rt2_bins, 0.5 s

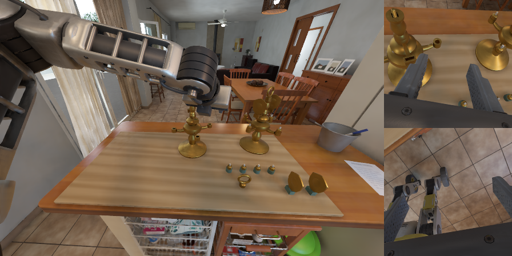R 340 -301 217, 0 0 -100, 0 -100 0, 110. L 509 109 268, 79 2 -62, 3 -100 0, 52. Base. Head 20 31. Camera 124 32 429, 80 30 -52, 35 -94 0

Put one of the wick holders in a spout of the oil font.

0 128 128 128 128 128 128 0 128 127 128 128 128 128 135 128 128 73 128 128
